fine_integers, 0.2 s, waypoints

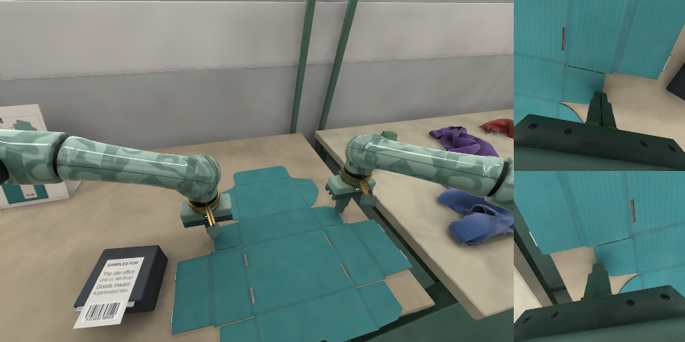R 547 -248 828, 0 0 -100, -20 98 0, 0. L 466 116 828, 1 0 -100, -20 98 0, 0. Base. Head 0 41. Camera 193 0 1282, 76 0 -65, 0 -100 0
54663,-24805,82813,3222,-31210,-11,0,46625,11556,82841,-3220,31163,-24,0,0,0,0,11,7135

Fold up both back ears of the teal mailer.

54703,-27014,81779,3334,-31189,-9,0,45357,13546,81792,-3443,31151,-8,500,7,6,1,-15,7148
